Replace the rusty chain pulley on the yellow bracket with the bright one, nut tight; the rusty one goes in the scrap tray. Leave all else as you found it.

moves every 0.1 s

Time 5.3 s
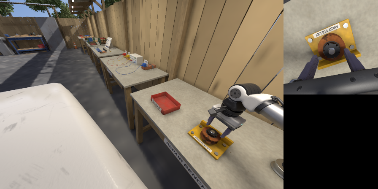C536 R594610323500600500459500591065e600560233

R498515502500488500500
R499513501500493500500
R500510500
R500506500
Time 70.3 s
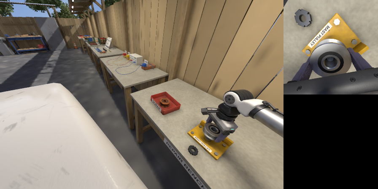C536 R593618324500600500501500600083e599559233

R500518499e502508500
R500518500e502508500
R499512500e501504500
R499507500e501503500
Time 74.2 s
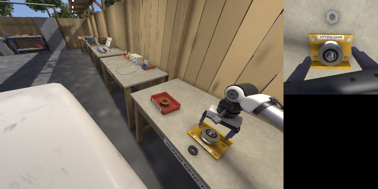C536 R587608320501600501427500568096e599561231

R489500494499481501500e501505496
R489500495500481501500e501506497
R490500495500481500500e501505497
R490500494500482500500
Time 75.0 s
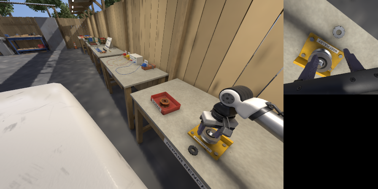C536 R578608315500600501402500519064e600566228

R489502494499482500500e501504497
R489502495500481500500e500502497
R490503495500481500500e498493494
R491505495500481501500e497491494
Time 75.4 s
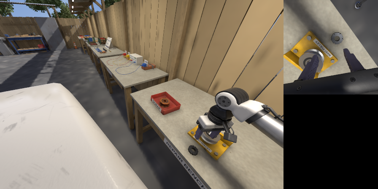C536 R574609313501600500400501491064e600566227

R492506495500481500500e499499496
R492507496500482500500e501506498
R493508496500482500500e501508500
R494509496499481500500
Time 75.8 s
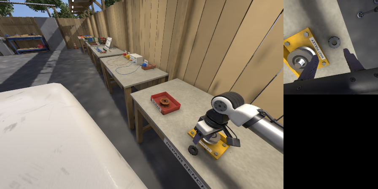C536 R570612311501600501407501464064e600566226

R495510497499481500500
R496510498500481500500
R496511498500481500500
R497511498500482500500
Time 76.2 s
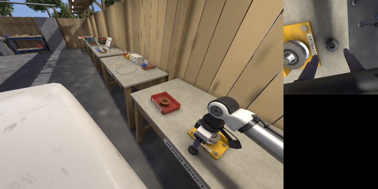C536 R568616309501600500421501439064e601572226

R498510499500482500500
R499510500500481500500e501509500
R499509500500481500500e501508499
R500509500500482500500e500507501
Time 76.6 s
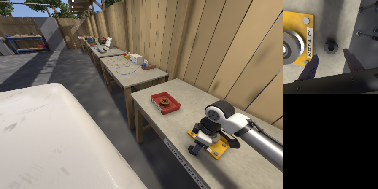C536 R568620309501600501441501419064e601576226

R500508500500482500500e500507501
R500506500500481500500
R500505500500481500500
R500505500500481500500
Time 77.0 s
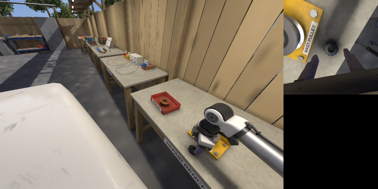C536 R568623309501600501465501406064e601579226

R500505500499481500500
R500503500499483500500
R500502500500490500500
hold
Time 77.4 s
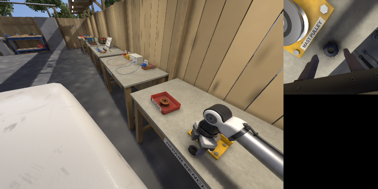C536 R568624309500600500488500401064e602582227

hold
R500500500500500500500
hold
R500501500
R500508500500501500500
R500516500e500504498
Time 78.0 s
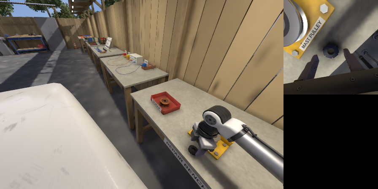C536 R568627309500600500487500401064e602582226

R500518500500501501500
R500516500500501500500
R499512500
R499508500
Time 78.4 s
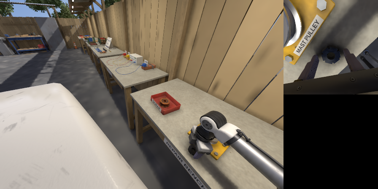C536 R568633309500600500487500401064e601586226

R500505500
hold
hold
R500499500500500500460
R500499500500500500460
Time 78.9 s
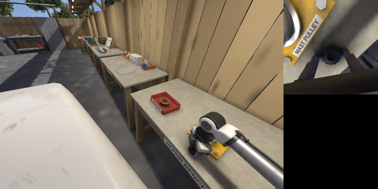C536 R568634309500600500486500401064e601586226

R500500500500500500460
hold
R500500500500500500460
R500500500500500500460
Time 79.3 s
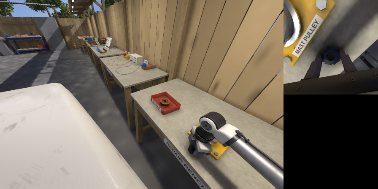C536 R568634309500600500486500401044e601586226

R500500500500500500490
R500500500500500500490
R500500500500500500490
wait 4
R500489500500499500500
R500477500500498500500
R501464500500495500500
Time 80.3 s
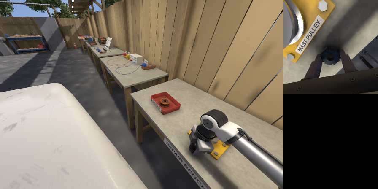C536 R568631309500600500487500401044e601584226

R502457501500493500500e498458499
R508456504500492500500e497457500
R516461509500492500500e496464501
R528474515500492501500e496473505
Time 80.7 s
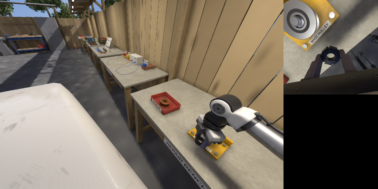C536 R571612311500600500499500400044e601569227

R536486520500492500500e498483510
R540497522500491500500e502499514
R539503522500491499500e503505517
R532504518500492499500e503507514
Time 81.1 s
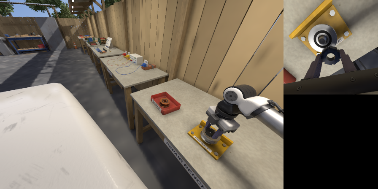C536 R587609320500600500512500401044e601566232

R524504513500493499500e502505510
R513502507500495500500
hold
hold
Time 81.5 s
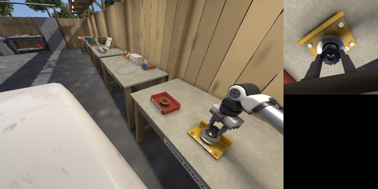C536 R594610324500600500519500402044e601567235

hold
hold
R499504500
R498508500
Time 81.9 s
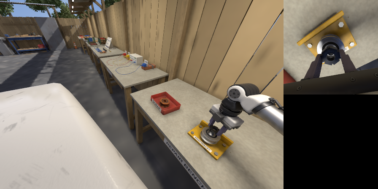C536 R593610324500600500519500402044e601568235

R499510500
R500510500
R499510500
R499509500
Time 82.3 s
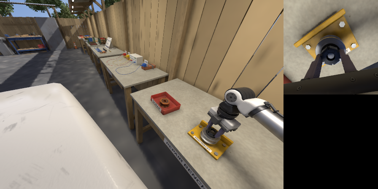C536 R593615323501600499519499402044e602570235

hold
R499504500
hold
hold
R499504500501519500500e499496498
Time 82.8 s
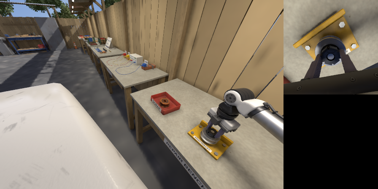C536 R593615324501600500516500401044e602570235

R499504500501539500500e499494496
R499504500501550500500e498491497
R499504500501553500500e498491497
R499504500501555500500e498492497
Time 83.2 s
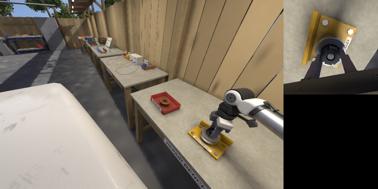C536 R593615324500600500446500416044e601566234

R499504500501555500500e498491497
R499504500501555499500e497488497
R499504500501555499500e497488498
R499504500501555499500e497489498
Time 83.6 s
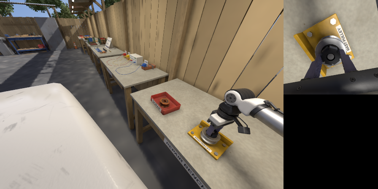C536 R593615324500600500402500480044e600561234

R499504500500555499500e496486499
R499504500500555499500e496487499
R499504500500556499500e496487499
R499503500500556499500
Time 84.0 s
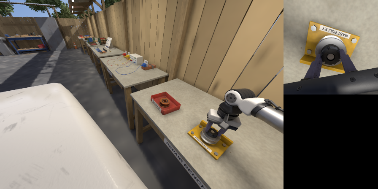C536 R593615324499600500418499557044e598556233

R499503500500555499500e500500500
R499503500500555499500
R499503500500555499500e500501501
R499503500500555499500e500501501
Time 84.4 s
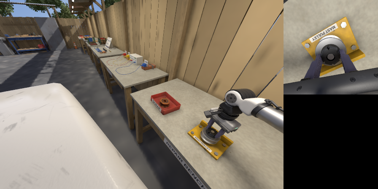C536 R593615324500600501474499597044e598555233

R499503500499555499500
R498503500499555499500e501502501
R498503500499555499500
R499503500500552500500
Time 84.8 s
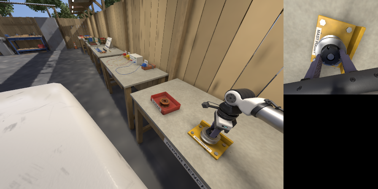C536 R593615324500600501559499581044e598555233

R499503500500546500512
R499503500499529500500
R499503500500512500500
hold
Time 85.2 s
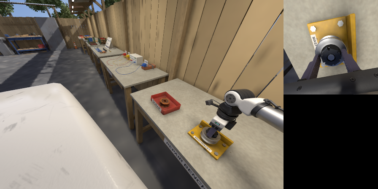C536 R593616324500600501583500555056e597553233

hold
R500500500
R500500500499496500500
R500500500499480500500
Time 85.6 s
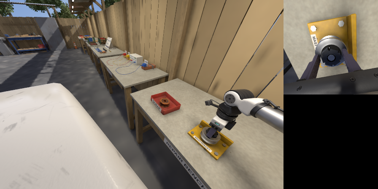C536 R593616324500600500580500560056e597553233

R501500500500462500500e503509500
R500500500500451500500
R500500500500446500500e504513500
R500500500500444500500
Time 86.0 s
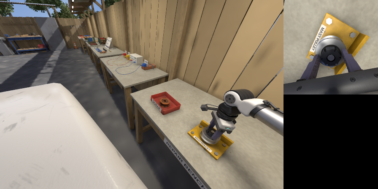C536 R593616324500600500520500598056e599558233

R500500500500444501500
R500500500499445500500e504514501
R500500500499445500500
R500500500500444500500e502510501
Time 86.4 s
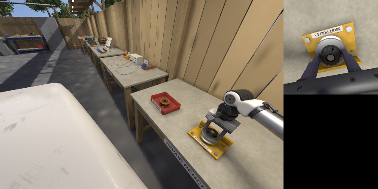C536 R593616323500600500442500582056e601565233

R500500500500444501500
R500499500500444500500e502510501
R500500500500444500500
R500500500500444500500e501508502
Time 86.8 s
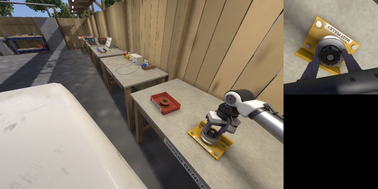C536 R593616324500600501403500523056e602570234

R500500500499445500500
R500500500499445500500
R500500500500444500500e501508502
R500500500500444500500e500501501
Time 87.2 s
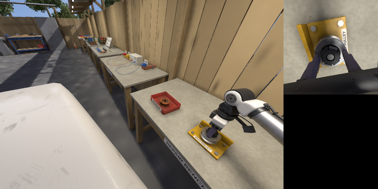C536 R593615323500600500423500436056e602573235

R500500500500444500500e499491499
R500500500500444500500e499493499
R500499500500444500500
R500500500500445500500e501508503
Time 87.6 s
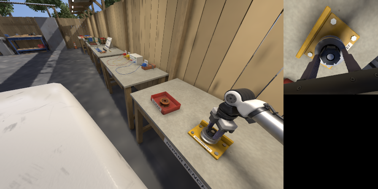C536 R593615324500600500495500400056e602572234

R500500500499445500500e500497500
R500500500499444500500e499491499
R500499500500444501500e500498498
R500500500500447501500
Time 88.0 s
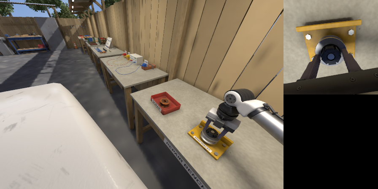C536 R593616324500600500569500428056e602572234

R500500500500454500500e501508500
R500500500500471500500
hold
R500500500
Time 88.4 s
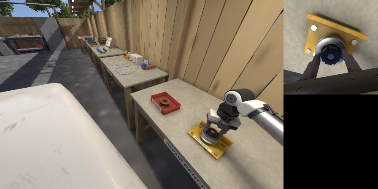C536 R593615323500600500590500456056e602574235

R500501500500500500460
R500501500500500500460
R500500500500500500460
R500500500500501500460
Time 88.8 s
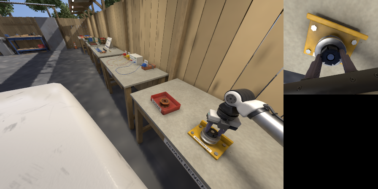C536 R593616323500600500590500456044e602574235

R499500500500500500490
R499500500500500500490
R499500500500500500490
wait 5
R499500500500520500500e499494499
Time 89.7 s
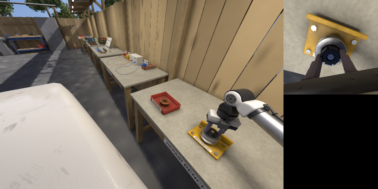C536 R593616323500600500588500453044e602574235

R499500500500540500500
R499500500500551500500e499492499
R500500500500554500500
R500500500500556499500e498488498
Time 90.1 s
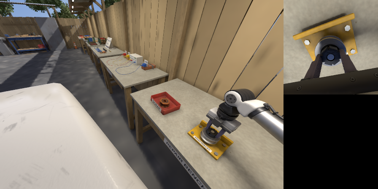C536 R593616324500600500533500405044e602571234

R500500500500556499500
R499500500500556499500e498488498
R500500500500556499500e498487498
R500500500500556499500e497485499
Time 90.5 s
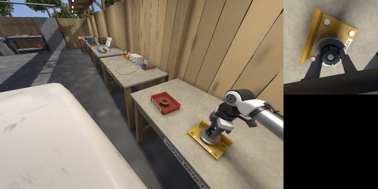C536 R593616324500600500453500412044e601566234

R500500500500556499500
R500500500500556499500e496485499
R500500500500556499500
R500500500500555499500e496484500
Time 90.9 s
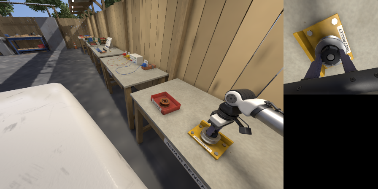C536 R593616324499600501403500475044e600560233

R500500500499555499500
R499500499499556499500e495483501
R499500500499556499500e497491501
R499500499499556499500e500500501
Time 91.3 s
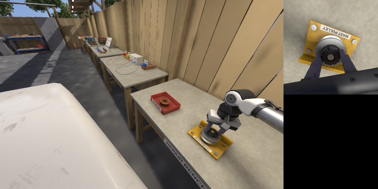C536 R593616324500600501416499554044e598555233

R500500499499556499500
R499500500499556499500e501502501
R499500500499556499500
R499500500499556500500
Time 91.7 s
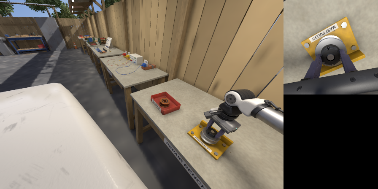C536 R593616324500600501482499598044e598556233

R499500500499555500500e500499501
R499500500499555500500
R499500500499555500500
R499500500499553500500
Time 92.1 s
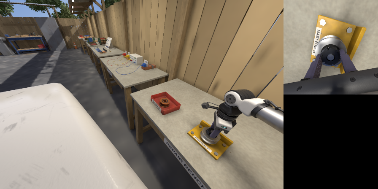C536 R593616324500600501559499581044e598554233

R499500500499547500512
R499500500499529500500e499497501
R499500500499511500500
hold
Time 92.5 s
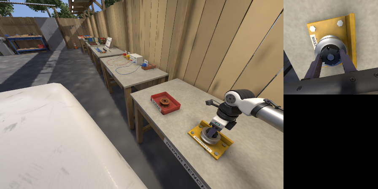C536 R593616324500600501584499555048e597552233

hold
hold
R501500500500496500500
R501500500500480500500
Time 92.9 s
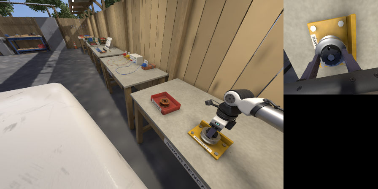C536 R593616324500600500580500560056e597552233

R500500500500462500500
R500500500500451500500e505515500
R500500500500446500500
R500500500499444500500e504513501
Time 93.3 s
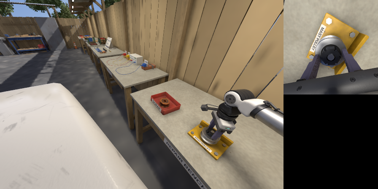C536 R593616324500600501520499598056e599559233

R500500500499444501500
R500500500500445501500e503513501
R500500500500445500500
R500500500500444500500e503512501
